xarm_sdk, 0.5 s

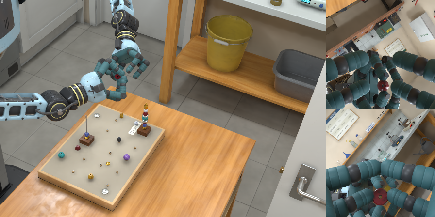R 586 -5 1250, 50 86 10, 61 -26 -75, 0, tips 19 -6 108, 19 7 108, -19 14 109, -19 -15 109. L 575 27 1200, 49 -83 -28, 77 26 59, 22, tips 19 19 109, 19 -19 109, -19 -19 109, -19 19 109. Base. Camera 1072 -954 2086, -27 70 -67, 90 42 8
right.set_servo_cartesian([586.2, -4.7, 1250.1, -82.2, -40.7, -35.3])
right.set_gripper_position(0)
right.move_thumb(18.6, -6.2, 108.2)
right.move_index(18.6, 7.4, 108.0)
right.move_middle(-18.6, 14.4, 108.8)
right.move_ring(-18.6, -15.2, 108.6)
left.set_servo_cartesian([574.7, 27.5, 1200.2, 115.2, 49.6, 50.0])
left.set_gripper_position(166)
left.move_thumb(18.6, 18.9, 109.0)
left.move_index(18.6, -19.1, 109.3)
left.move_middle(-18.6, -19.4, 109.0)
left.move_ring(-18.6, 19.1, 109.0)
base.move(0.0, 0.0, 0.0)

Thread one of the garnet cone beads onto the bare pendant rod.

right.set_servo_cartesian([536.5, 29.6, 1167.1, -110.6, -45.1, -11.3])
right.move_thumb(18.6, -5.4, 107.6)
right.move_index(18.6, 6.1, 107.4)
right.move_middle(-18.6, 11.9, 107.3)
right.move_ring(-18.6, -12.8, 107.2)
left.set_servo_cartesian([542.1, 77.3, 1155.9, 117.8, 12.7, 37.1])
left.set_gripper_position(167)
left.move_thumb(18.6, 19.4, 109.4)
left.move_index(18.6, -19.2, 109.2)
left.move_middle(-18.6, -18.9, 108.8)
left.move_ring(-18.6, 18.9, 108.9)
base.move(0.0, 0.1, 0.0)
